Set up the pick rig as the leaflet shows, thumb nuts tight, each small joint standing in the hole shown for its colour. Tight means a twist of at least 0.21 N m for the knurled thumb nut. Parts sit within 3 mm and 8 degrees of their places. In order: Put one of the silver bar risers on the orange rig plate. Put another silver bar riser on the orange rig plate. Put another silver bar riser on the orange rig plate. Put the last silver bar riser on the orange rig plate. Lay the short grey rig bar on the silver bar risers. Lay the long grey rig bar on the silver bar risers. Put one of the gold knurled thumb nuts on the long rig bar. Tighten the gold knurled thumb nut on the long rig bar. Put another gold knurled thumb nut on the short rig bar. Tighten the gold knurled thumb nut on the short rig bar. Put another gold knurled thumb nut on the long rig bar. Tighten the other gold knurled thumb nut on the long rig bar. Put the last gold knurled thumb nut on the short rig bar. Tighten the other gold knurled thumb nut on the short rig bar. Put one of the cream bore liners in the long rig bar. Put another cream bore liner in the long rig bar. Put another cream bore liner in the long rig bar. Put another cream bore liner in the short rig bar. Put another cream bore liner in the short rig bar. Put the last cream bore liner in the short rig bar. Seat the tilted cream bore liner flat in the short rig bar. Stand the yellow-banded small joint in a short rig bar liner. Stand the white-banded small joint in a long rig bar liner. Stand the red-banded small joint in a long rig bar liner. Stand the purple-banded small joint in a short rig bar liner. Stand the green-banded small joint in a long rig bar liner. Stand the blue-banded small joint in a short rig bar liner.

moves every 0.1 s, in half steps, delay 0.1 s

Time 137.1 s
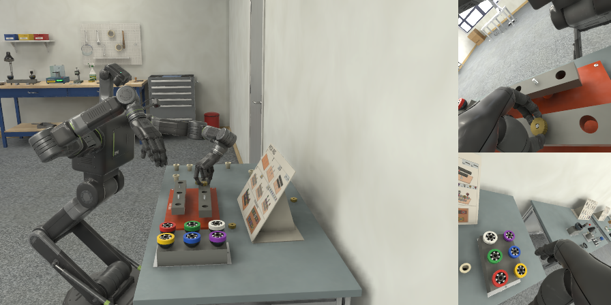C515 R436598587500600500572500430096t515488623i521606624m504606625r487607622l472604602e349586587 L471656692499600499588501547021t514472624i524435625m506437625r490457556l478458550e458613767

hold
hold
hold
Lt508473490i498516494
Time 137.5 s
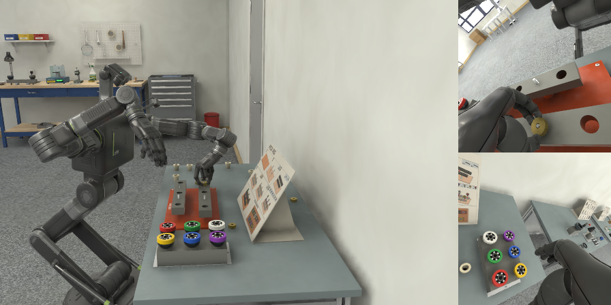C515 R436598587500600500572500430096t515488623i521606624m504606625r487607622l472604602e349585587 L471656691499600499588501547017t506468622i524435625m507437625r490457556l478458550e458613767

hold
L497496505502498500500t506484495i498510497m500506498
L495496505502490498500t500497499i499501500m500501500
L493496505502468498500t499500500i499499500m500499500
L495498505502432500500t500501500i499498500m500498500
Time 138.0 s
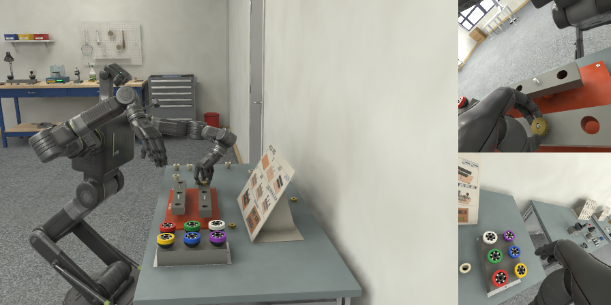C515 R436598587500600500572500430096t515488623i521606624m504606625r487607622l472604602e349585587 L471656691500600500585500552019t506470622i524434625m507437625r490457556l478458550e458613770

L497498505502404500500t501501500i500497500m500498500e498502590
L497498505500392500500t502501500i500497500m500497500
L497496505498394500500t505504500i500496500m500494499r500502502l500501502e492478583
L498498502498402500500t508505501i500498500r500501504l500501503
